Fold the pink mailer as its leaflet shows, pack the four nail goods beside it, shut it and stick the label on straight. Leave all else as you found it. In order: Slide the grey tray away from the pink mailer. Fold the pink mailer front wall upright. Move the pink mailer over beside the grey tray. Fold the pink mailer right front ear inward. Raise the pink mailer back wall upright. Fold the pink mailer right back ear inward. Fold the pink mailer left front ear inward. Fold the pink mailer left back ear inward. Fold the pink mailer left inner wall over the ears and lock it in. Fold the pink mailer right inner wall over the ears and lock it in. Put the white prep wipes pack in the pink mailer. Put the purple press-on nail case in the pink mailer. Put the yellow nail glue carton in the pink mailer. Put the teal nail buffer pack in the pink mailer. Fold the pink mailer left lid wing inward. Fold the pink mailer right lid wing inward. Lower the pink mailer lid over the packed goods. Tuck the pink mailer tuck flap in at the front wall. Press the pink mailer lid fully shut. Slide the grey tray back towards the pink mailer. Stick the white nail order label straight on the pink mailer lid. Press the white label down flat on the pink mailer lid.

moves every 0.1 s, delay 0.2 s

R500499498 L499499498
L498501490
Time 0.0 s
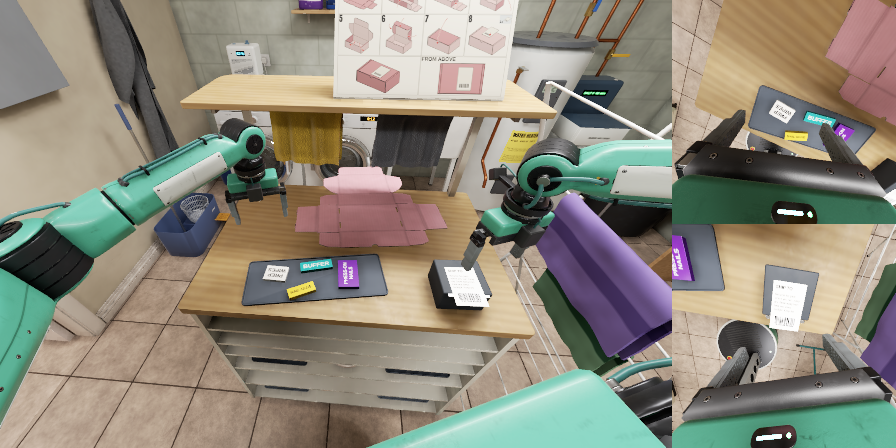C542 R579606339500600500596500527110e647526280 L449615381500600500596500528110e395570306

L497504478
L496508464
L495510453
L494511448
L494512447e470511477
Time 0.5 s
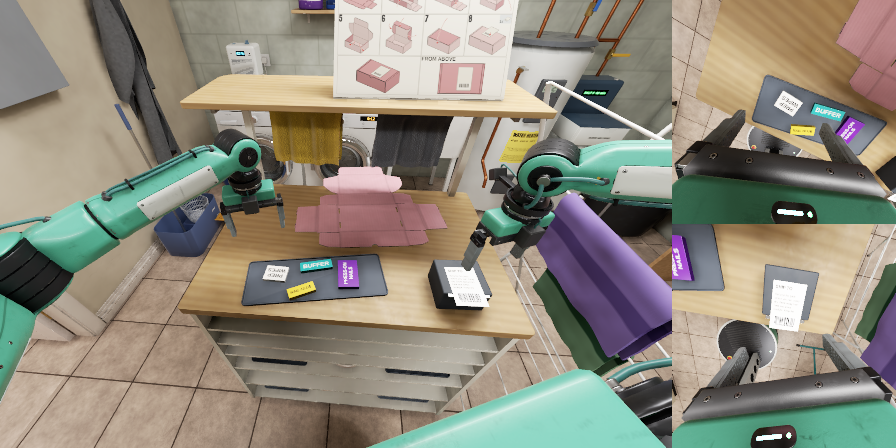C542 R579607339500600500596500527110e647526280 L448618370500600500596500528110e389573302

L495512447e472509477
R500499499 L495512447e475510477
L496510454
L496507466
L498505480
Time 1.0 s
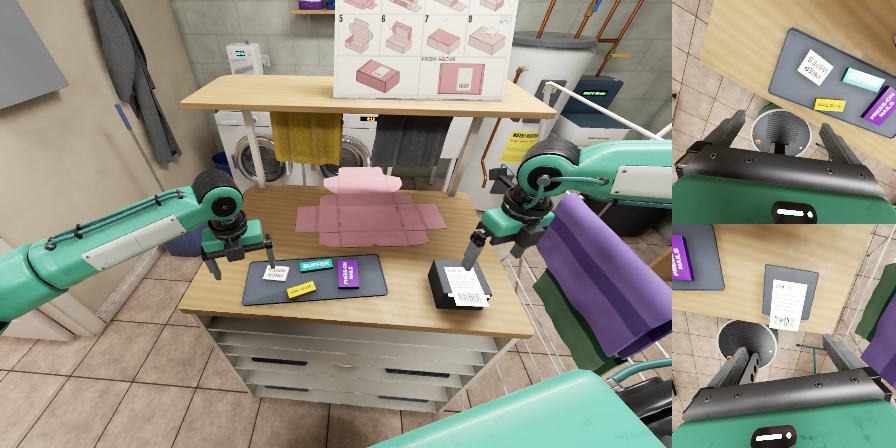C542 R579607339500600500596500527110e647526280 L446624345500600501596500528110e372580289

L499502492
hold
hold
hold
hold
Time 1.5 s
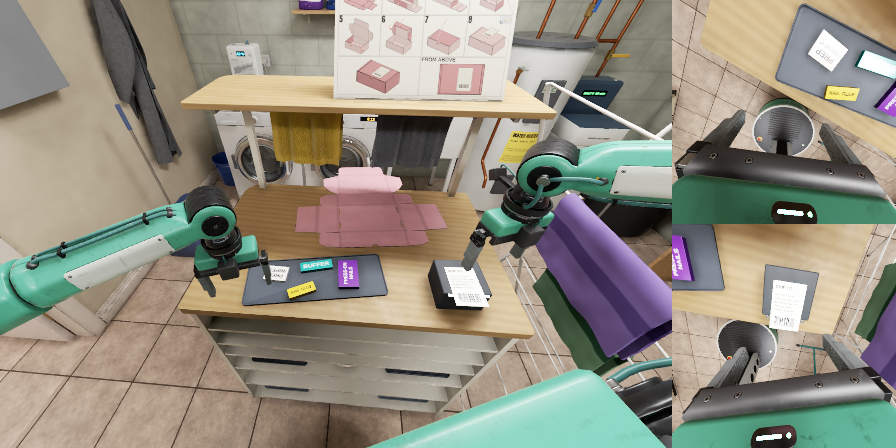C542 R579607339500600500596500527110e647526280 L445627335500600500596500528110e368582284

L499499498
L499498498
L499498498
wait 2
B501501499
B504506491
B511515478
